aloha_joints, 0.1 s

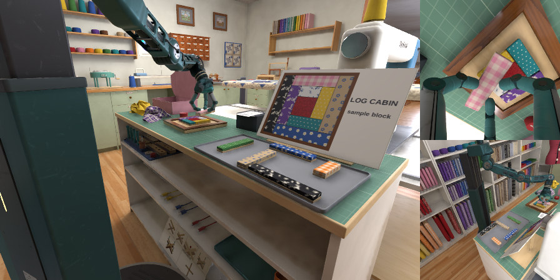R joints -7 58 33 -38 -104 -75, 632 1 73, 0 0 -100, 22 97 0, 39, tips 0 -30 137, 23 13 136, -23 13 136. Torso joints 648. Base. Camera -315 -451 261, 87 39 -31, 41 -91 -1
[-0.121, 1.020, 0.572, -0.669, -1.807, -1.314, 0.26, 0.000, -0.030, 0.137, 0.023, 0.013, 0.136, -0.023, 0.013, 0.136, 0.648, 0.000, 0.000, 0.000]

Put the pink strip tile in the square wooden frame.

[-0.137, 1.000, 0.596, -0.705, -1.614, -1.557, 0.16, 0.000, -0.023, 0.133, 0.022, 0.010, 0.136, -0.022, 0.009, 0.135, 0.648, 0.000, 0.000, 0.000]
